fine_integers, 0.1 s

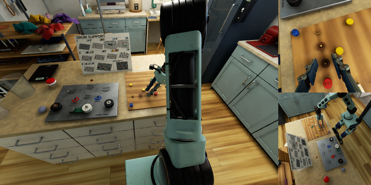R 496 -19 49, 1 47 -88, 100 -2 0, 42. Base. Camera -2 123 610, 66 -10 -74, -15 -99 0
49586,-1867,4870,-19674,-19335,-4876,4208,0,0,0

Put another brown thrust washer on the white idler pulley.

49486,-1852,4070,-19675,-19349,-4874,4208,-3,0,0
